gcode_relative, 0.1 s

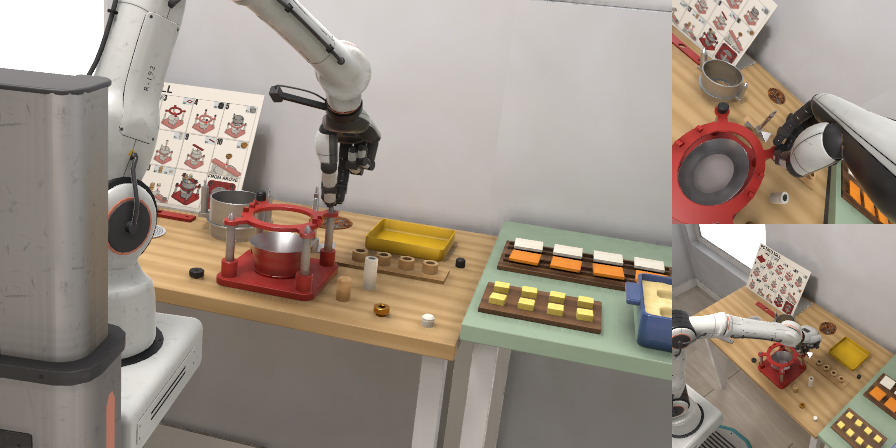R 621 -220 159, 2 0 -100, 100 0 2, 7, tips 22 52 176, 34 80 178, 8 81 178, -14 62 79, -31 60 72. Base. Camera -944 -441 596, 95 13 -30, 16 -98 8

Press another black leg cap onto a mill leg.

G91 G1 X0.1 Y0.1 Z-2.2 A-0.1 B-0.1 C0.0 S0.0
